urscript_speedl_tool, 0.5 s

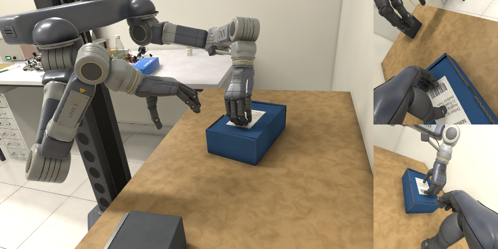R -65 314 656, 24 97 9, 91 -26 32, 84, tips 15 -3 124, 21 96 125, 4 96 126, -12 97 121, -27 95 107. L 115 385 763, 22 97 12, 52 -23 82, 45, tips 15 -16 125, 21 -75 125, 4 -78 126, -12 -78 122, -27 -81 109. Base. Camera 1246, -6 46 88, 99 12 0

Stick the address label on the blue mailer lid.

speedl(in_tool([-0.001, -0.001, 0.000, 0.00, 0.00, 0.00]), a=5) # right
rq_move(33) # right
set_thumb([0.000, 0.000, 0.000]) # right
set_index([0.000, 0.000, 0.000]) # right
set_middle([0.000, 0.000, 0.000]) # right
set_ring([0.000, 0.000, 0.000]) # right
set_little([0.000, 0.000, 0.000]) # right
speedl(in_tool([-0.009, 0.026, -0.076, 0.08, 0.02, -0.10]), a=5) # left
rq_move(22) # left
set_thumb([-0.001, 0.036, 0.000]) # left
set_index([0.000, -0.037, -0.004]) # left
set_middle([0.001, -0.034, 0.000]) # left
set_ring([0.000, -0.036, 0.000]) # left
set_little([0.000, -0.028, -0.005]) # left
set_base([0.000, 0.000, 0.000])
